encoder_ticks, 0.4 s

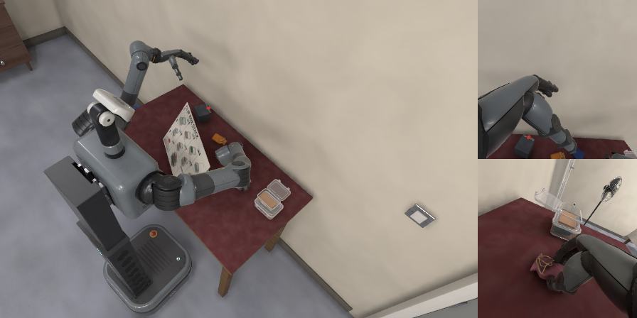R joints 71 36 -102 68 -117 84 -14, 550 -223 20, 24 -6 -97, -22 -98 1, 32, tips 17 22 124, 26 71 125, 6 71 125, -13 40 66. L joints 31 26 13 128 51 -91 57, 572 199 507, 25 -75 -62, -97 -19 -16, 96, tips 17 13 122, 29 -106 123, 6 -107 125, -18 -107 121. Torso joints 747. Base. Camera -212 -679 1476, 48 32 -81, 66 -74 10
2852,2458,891,2826,712,3001,1884,32,17,22,124,26,71,125,6,71,125,-13,40,66,2401,2349,2199,3506,2628,1016,2698,96,17,13,122,29,-106,123,6,-107,125,-18,-107,121,747,0,0,2048

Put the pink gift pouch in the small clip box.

2851,2457,891,2823,712,3000,1884,24,17,24,123,25,65,124,6,66,124,-13,40,62,2401,2349,2199,3506,2628,1016,2698,96,17,13,122,29,-106,124,6,-107,125,-18,-107,121,747,0,0,2048
